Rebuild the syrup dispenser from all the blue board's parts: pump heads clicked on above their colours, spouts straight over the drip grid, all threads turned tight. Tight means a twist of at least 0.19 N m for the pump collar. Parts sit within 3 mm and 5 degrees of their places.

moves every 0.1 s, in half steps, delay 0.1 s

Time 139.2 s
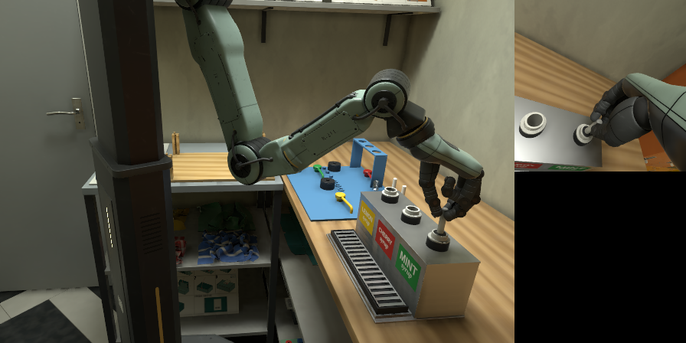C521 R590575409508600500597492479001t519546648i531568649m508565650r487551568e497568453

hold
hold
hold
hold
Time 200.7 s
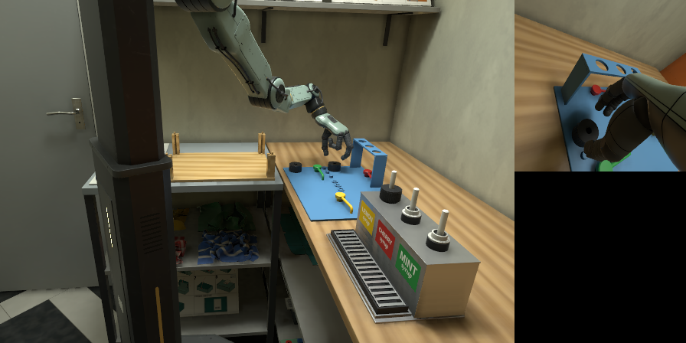C521 R580609596504600497579495439060t519517649i531596650m508596650r487548579e506541540

R500520500500498500500
R502538501
R502542501
R501536498
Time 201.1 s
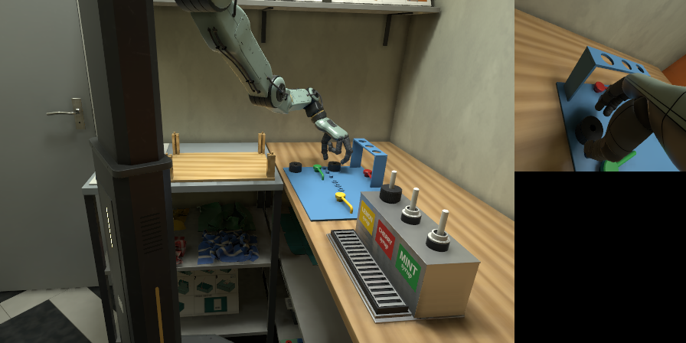C521 R580615596504600497580495440060t519517649i531596650m508596650r487548579e507540541

R500528497
R500518500502500501500
R500510500
hold
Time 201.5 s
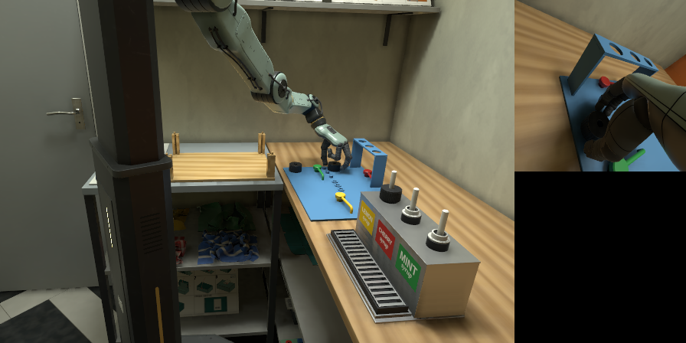C521 R580620596504600497580495440060t519517649i531596650m508596650r487548579e508538543

R500500500
hold
Rt500502500i500498500m500498500
Rt500505500i500495500m500495500
Ri500495500
Rt500505500i500495500m500495500
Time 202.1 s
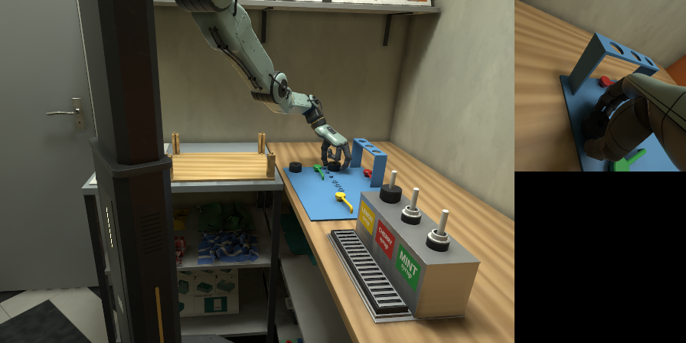C521 R580621596503600497580496440054t519519649i531593650m508593650r487548579e508537543

Rt500504500i500494500m500495500
Rt500504500i500494500m500495500
Rt500499500i500498500m500499500
Rt501507499i500498499m500498499r500500499
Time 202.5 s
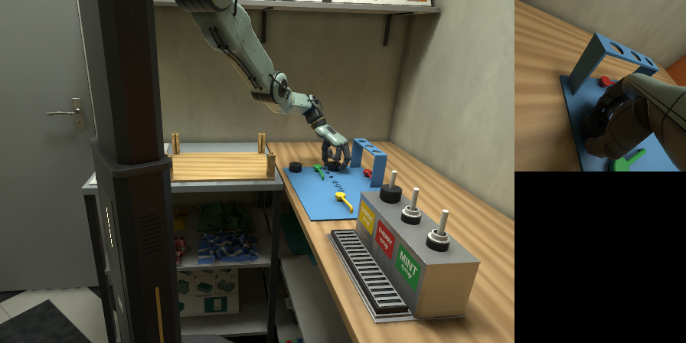C521 R580621596504600497580496440047t519522649i531587650m508588650r487548579e508537543

Rt501515497i499495498m500495498r500500497
Rt502521496i499491498m500492497r500500496
R500496500
R500484500i499490499m500491498r500500497
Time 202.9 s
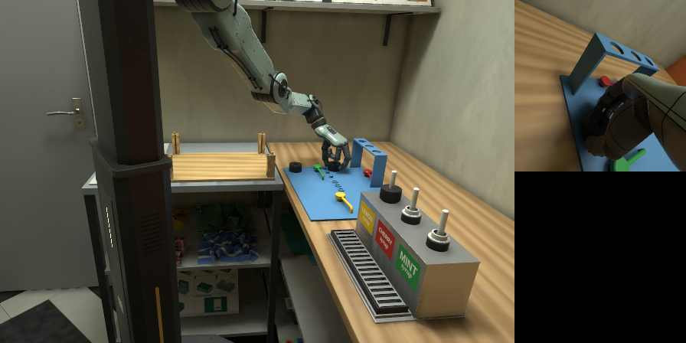C521 R580621596503600497580496440044t520524648i531587650m508588649r487548576e508538543

R501470498r500500497
R500458490500498500500i499490498m500491498r500500497
R502450481r500501497
R501454470500496500500r500501497
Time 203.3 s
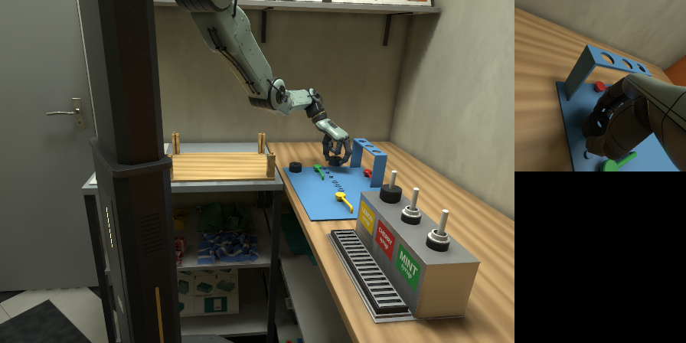C521 R580613594504600497580496440044t520524648i531587650m508587650r487548573e507542539

R502458460498494499500
R502464453497492500500r500501497
R504464451499490502500
R504462441500488500500
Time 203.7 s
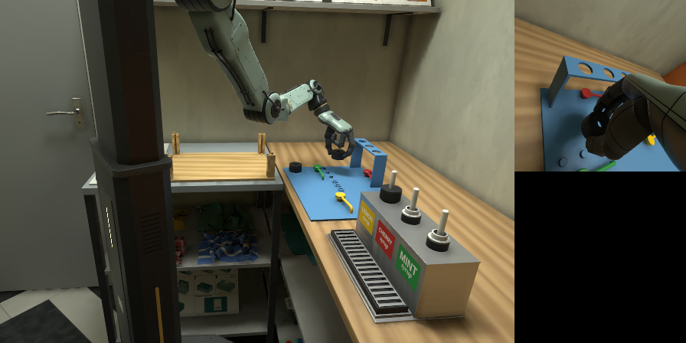C521 R581604586504600497583495445044t520524648i531587650m508587650r487550569e503551530

R503462433500486500500r500502499
R504462426500484500500
R504460416498482499500
R505460409497478500500
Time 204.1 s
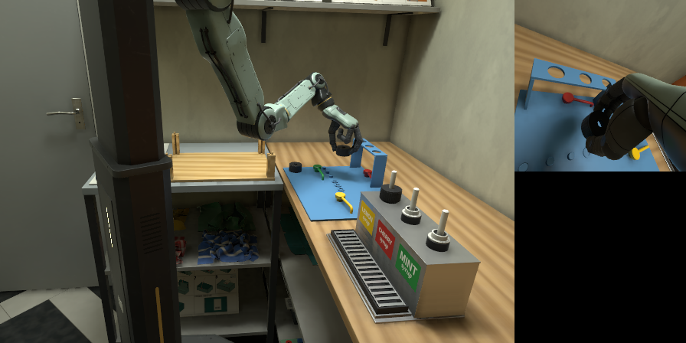C521 R582595570504600499589496455044t520524648i531587650m508587650r487552568e499560518

R507462403499476502500
R507462400500476500500
R506464399498476499500
R506466399497474500500
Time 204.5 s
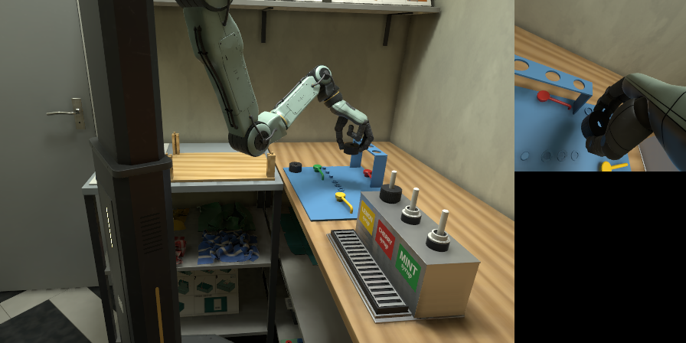C521 R583586549505600499596495472044t520524648i531587650m508587650r487552568e494567502

R506466399499474502500
R507468400500474500500
R506470399498472499500
R506470399498472499500
